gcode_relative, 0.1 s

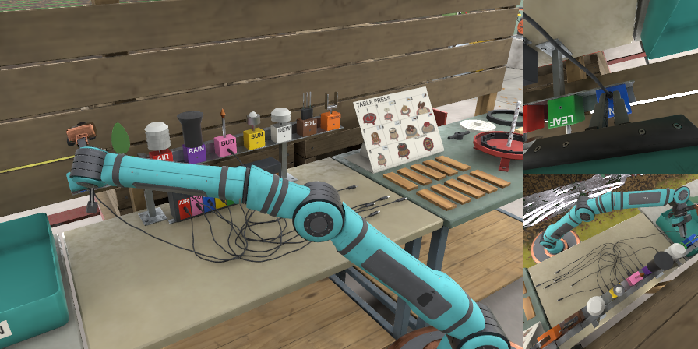R 821 780 231, 82 -5 -57, 6 100 0, 10. Camera -346 925 768, 76 -47 -44, -54 -84 -4

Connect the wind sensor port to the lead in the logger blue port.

G91 G1 X3.3 Y-0.2 Z-0.4 A0.0 B0.0 C0.0 S0.2
